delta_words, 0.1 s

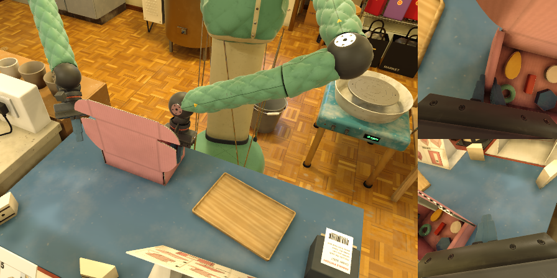R -393 760 742, 22 71 -67, -95 0 -31, 0. L -74 841 736, -10 96 -26, -93 0 37, 12. Camera 888, 4 71 71, 100 -5 0

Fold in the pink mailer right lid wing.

R right 14 up 1 away 13 tipaway 0 L down 11 tipaway 0 close 12
